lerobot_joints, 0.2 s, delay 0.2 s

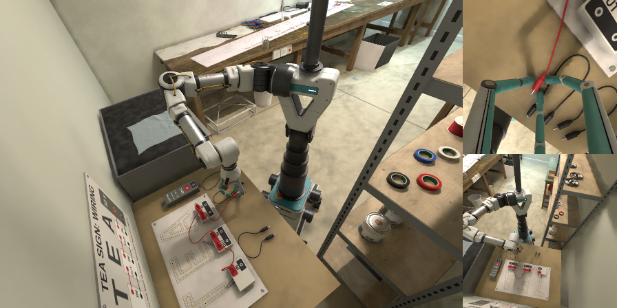R joints 107 47 -120 113 -89 69 -12, 436 -157 12, 0 0 -100, -24 -97 0, 26, tips 0 -19 200, 16 10 199, -17 10 200. Torso joints 313. Base. Camera 860 178 835, -56 -42 -72, -50 86 -11
{"j1.pos": 107.5, "j2.pos": 47.0, "j3.pos": -119.5, "j4.pos": 113.4, "j5.pos": -89.0, "j6.pos": 68.9, "j7.pos": -12.3, "grip.pos": 15, "thumb_x.pos": 0.0, "thumb_y.pos": -19.1, "thumb_z.pos": 199.5, "index_x.pos": 16.4, "index_y.pos": 9.9, "index_z.pos": 199.5, "middle_x.pos": -16.9, "middle_y.pos": 10.0, "middle_z.pos": 199.5, "t1.pos": 313.4, "forward.pos": 0.0, "left.pos": 0.0, "turn_left.pos": 0.0}

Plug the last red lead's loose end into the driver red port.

{"j1.pos": 107.2, "j2.pos": 47.0, "j3.pos": -119.6, "j4.pos": 113.3, "j5.pos": -89.2, "j6.pos": 68.7, "j7.pos": -12.4, "grip.pos": 3, "thumb_x.pos": 0.0, "thumb_y.pos": -12.6, "thumb_z.pos": 199.5, "index_x.pos": 12.5, "index_y.pos": 6.9, "index_z.pos": 199.4, "middle_x.pos": -12.0, "middle_y.pos": 6.6, "middle_z.pos": 199.5, "t1.pos": 313.1, "forward.pos": -0.1, "left.pos": -0.1, "turn_left.pos": 0.0}
